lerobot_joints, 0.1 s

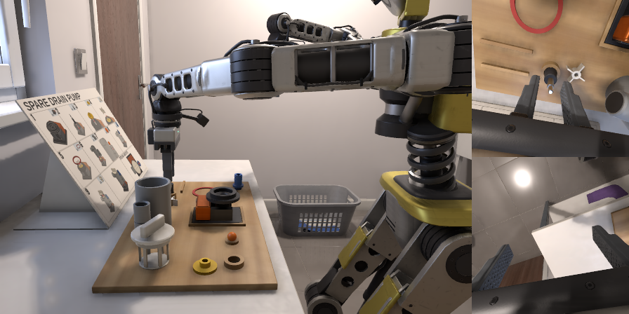R joints 10 104 8 125 -68 96 -144, 298 -358 1060, 0 0 -100, 0 100 0, 110. L joints 85 -3 -97 43 92 -82 55, 557 -4 876, 0 0 -100, -15 99 0, 30. Torso joints 398. Base. Camera 326 761 1130, 8 -96 -26, -100 -9 2
{"right_j1.pos": 10.3, "right_j2.pos": 104.0, "right_j3.pos": 7.6, "right_j4.pos": 125.1, "right_j5.pos": -68.2, "right_j6.pos": 96.4, "right_j7.pos": -144.0, "right_grip.pos": 100, "left_j1.pos": 85.2, "left_j2.pos": -2.9, "left_j3.pos": -96.9, "left_j4.pos": 43.1, "left_j5.pos": 91.5, "left_j6.pos": -82.0, "left_j7.pos": 54.9, "left_grip.pos": 27, "t1.pos": 398.1, "forward.pos": 0.0, "left.pos": 0.0, "turn_left.pos": 0.0}

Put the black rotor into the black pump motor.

{"right_j1.pos": 10.3, "right_j2.pos": 104.1, "right_j3.pos": 7.7, "right_j4.pos": 125.1, "right_j5.pos": -68.2, "right_j6.pos": 96.4, "right_j7.pos": -144.0, "right_grip.pos": 100, "left_j1.pos": 85.2, "left_j2.pos": -2.9, "left_j3.pos": -96.9, "left_j4.pos": 43.1, "left_j5.pos": 91.5, "left_j6.pos": -82.0, "left_j7.pos": 54.9, "left_grip.pos": 0, "t1.pos": 398.1, "forward.pos": 0.0, "left.pos": 0.0, "turn_left.pos": 0.0}
